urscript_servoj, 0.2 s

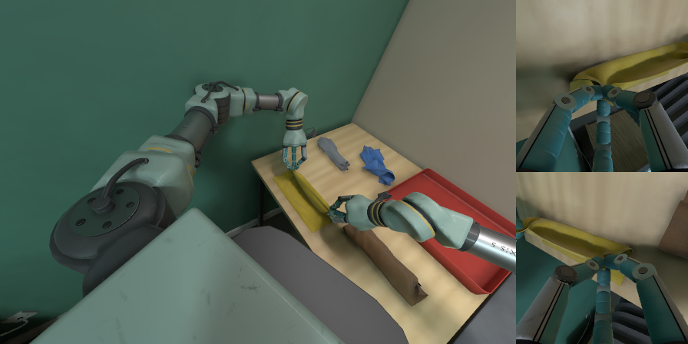R joints 80 29 -100 118 -135 59 36, 446 25 74, 19 51 -84, -66 -56 -50, 2, tips 0 -5 148, 9 6 148, -7 7 147. L joints 84 39 -97 70 -96 99 -91, 529 230 74, -27 -34 -90, 9 -94 33, 1, tips 0 7 146, 4 -3 146, -12 -5 146. Torso joints 361. Base. Camera 86 50 591, 49 41 -77, 64 -77 0
servoj([1.4036, 0.5138, -1.7468, 2.0563, -2.3595, 1.0276, 0.6333]) # right
rq_move(252) # right
set_thumb([0.000, -0.005, 0.148]) # right
set_index([0.009, 0.006, 0.148]) # right
set_middle([-0.007, 0.007, 0.147]) # right
servoj([1.4581, 0.6873, -1.6873, 1.2242, -1.6700, 1.7210, -1.5921]) # left
rq_move(254) # left
set_thumb([0.000, 0.007, 0.146]) # left
set_index([0.004, -0.003, 0.146]) # left
set_middle([-0.012, -0.005, 0.146]) # left
set_torso([0.361])
set_base([0.000, 0.000, 0.0000])

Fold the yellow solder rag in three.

servoj([1.4265, 0.5100, -1.7866, 2.0645, -2.3485, 0.9787, 0.4930]) # right
rq_move(255) # right
set_thumb([0.000, 0.008, 0.141]) # right
set_index([-0.006, -0.003, 0.139]) # right
set_middle([0.007, -0.004, 0.138]) # right
servoj([1.4654, 0.6821, -1.7096, 1.2157, -1.6695, 1.7462, -1.7923]) # left
rq_move(255) # left
set_thumb([0.000, -0.002, 0.141]) # left
set_index([-0.009, 0.005, 0.138]) # left
set_middle([0.001, 0.000, 0.139]) # left
set_base([0.000, 0.000, 0.0001])
